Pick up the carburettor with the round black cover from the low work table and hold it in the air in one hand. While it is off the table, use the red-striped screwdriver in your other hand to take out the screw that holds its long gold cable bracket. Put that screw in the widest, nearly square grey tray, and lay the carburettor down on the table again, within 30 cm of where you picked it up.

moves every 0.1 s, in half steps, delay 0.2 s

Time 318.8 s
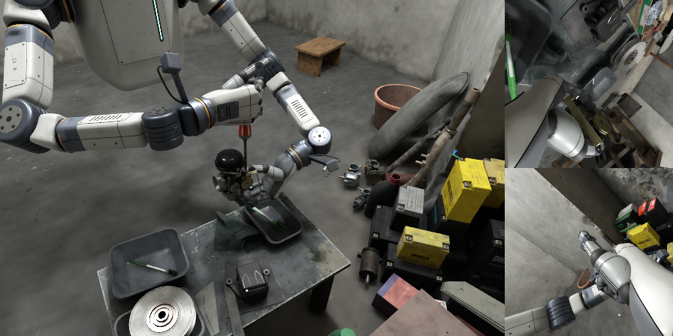C540 R497574405530505595595500469000t566594580i522543572m505542573r489538571l471546574e393581372 L489631386411474462515405528051t512488625i523431625m505414626r483416621l474425609e506594468

R515496493500540498500 L502496498500484502500
R512496495502532498500 L500498498500486502500
R510496495502528498500e516400455 L500498500500486500500
R509498489500528500500e525412468 L498498500500488500500
R511500485498532502500e530438483 L498498500500486502500
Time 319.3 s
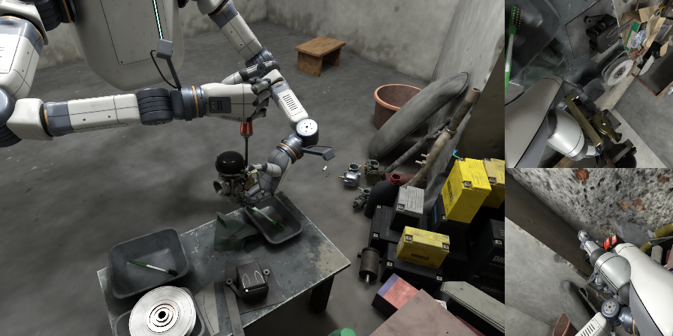C540 R503573404563503578578499437000t566595580i522543572m505542573r489538570l471546574e390566365 L490631385420474446510405531051t512488625i523431625m505414626r483416621l474426609e503597478

R520500482500550500500e538478497 L500500500500478502500
R526500476500568500500e553514511 L500498500500468500500
R523504470500578502500e570536524 L500498500502462500500e483504555
R519502466498580502500e583546538 L500498500500460502500
R515498463498582500500e590558554 L500498498500460500500
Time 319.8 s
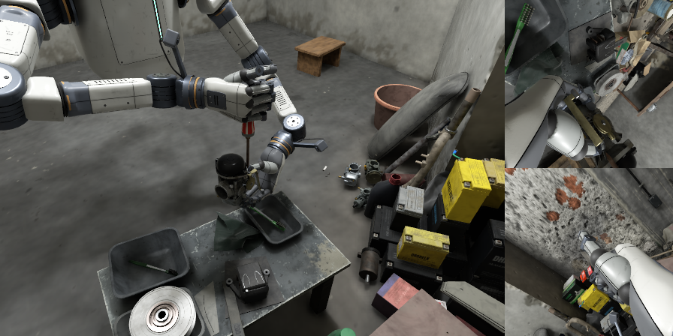C540 R509574398590504544544500410000t566595580i522543572m505542573r489538570l471546574e398560363 L490631385433474431504405532051t512488625i523431625m505414626r483416621l474426609e500599486

R509498463500582498500e584578576 L500498498500462500500
R502498460500584498500e573594599 L500498500500462500500
R496498459500580498500e564584610 L500500500500462500500
R494504473502554498500e541550578 L500496498498476502500
R497510490 L500494498498490502500
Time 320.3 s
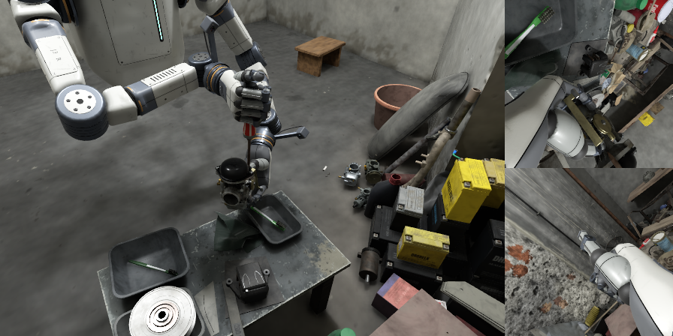C540 R511574384596505472472498404000t566595580i522543572m505542573r489538570l471546574e419578380 L491631384462475411492405531051t512488625i523431625m505414626r483416621l474426609e495600497

Lr507507499l491501500
R500502500500502500500
R500500500
hold
hold
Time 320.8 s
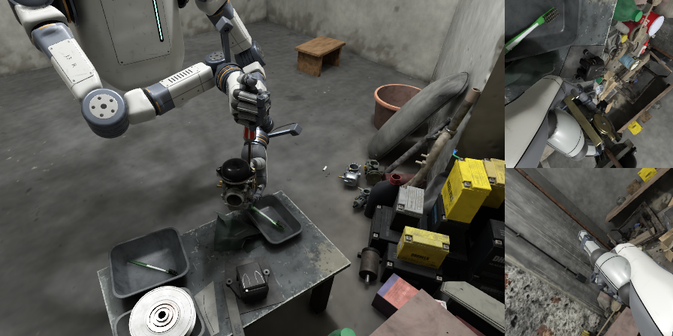C540 R511575382590505456456499410000t566595580i522543572m505542573r489538570l471546574e425584390 L492631384470474408490405530051t512488625i523431625m505414626r483416621l474426609e495599499

R502502500
R502504500
R500506500
R500506502
R500508500
R500506502500496500500 L500498500500502500500
R503504514500468500500 L500500500500516500500
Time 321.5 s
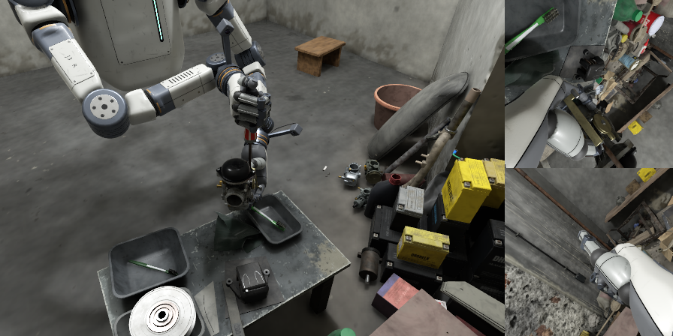C540 R511576382589505456456499410000t566595580i522543572m505542573r489538570l471546574e425585390 L492631383470474408490405530051t512488625i523431625m505414626r483416621l474426609e495599499

R507502531500438500500e433492438 L500498498500530500500
R503500538500422500500e417476422 L500494500498538502500
R496500542500418500500e408462424 L500494500498540502500
R490500539502418500500e410454434 L498494500500540500500
R485502537502418500500e417448444 L498496500500540500500
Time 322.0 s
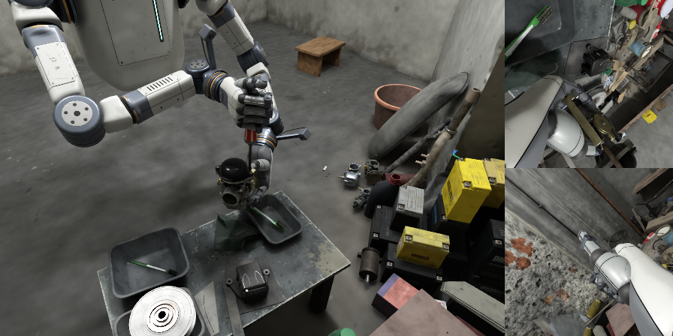C540 R512577390600505500500499400000t566595580i522543572m505542573r489538570l471545574e408581376 L491631384450474418497405532051t512488625i523430625m505414626r483416621l474426609e498599494

R477500534500420500500e430442454 L500496500500538500500
R473498532500422500500e447448467 L500494500500538502500
R474500524502430500500e461486490 L500496500500534502500
R476504518502438502500e470540517 L498498500500528500500
R477508514499446506500e486574539 L498500500500524500500
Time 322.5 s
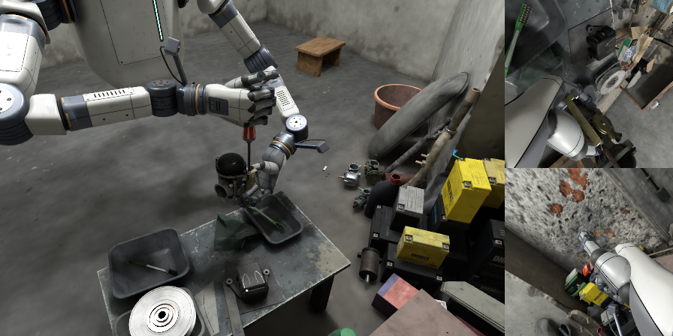C540 R506576402574504567567498426000t566595580i522543572m505542573r489538570l471546574e391569366 L490630385423473441509406532051t512488625i523431625m505414626r483416621l474426609e504597480

R473506512500444504500e509564539 L500496500500526500500
R471506507500440504500e532532523 L500498500502530500500
R465504507502434500500e551504509 L502496498500532502500
R462502501502428502500 L500494500500534502500
R464498499502432502500i500501496 L500494500500534500500
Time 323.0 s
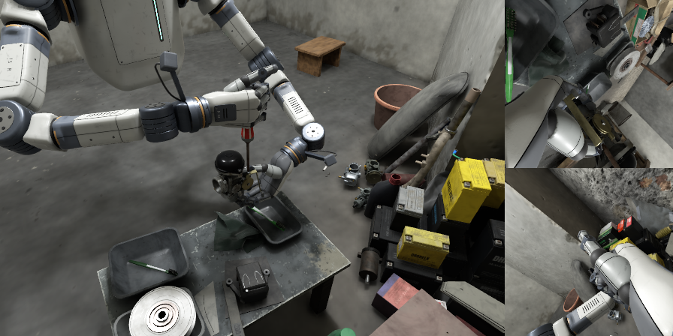C540 R498577406529505596596500471000t566595580i522543572m505542573r489538571l471546574e395581373 L489631386411474464516405528051t512488625i523430625m505414626r483416621l474425609e506593465

R476492498502456502500 L502494500500522500500
R492488499
R500484500
R504482500500508502500i500501496 L502500502502496500500t501471495i497514497m500516497r508508499
R520488502500536502500 L502502500502482500500
